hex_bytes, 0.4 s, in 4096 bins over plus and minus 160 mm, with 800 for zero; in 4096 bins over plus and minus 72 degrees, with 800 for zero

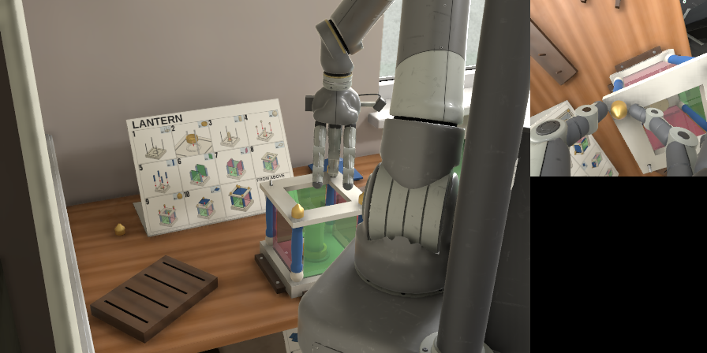R 145 590 1265, 0 100 0, -12 0 -99, 29, tips 0 -27 176, 30 125 157, 0 25 178, -30 125 157. Base. Camera 793, 0 44 90, 100 1 0

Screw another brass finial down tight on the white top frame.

7EC80B8087FF7FEA62F598008247FF8008008008007C1800800800800800800800
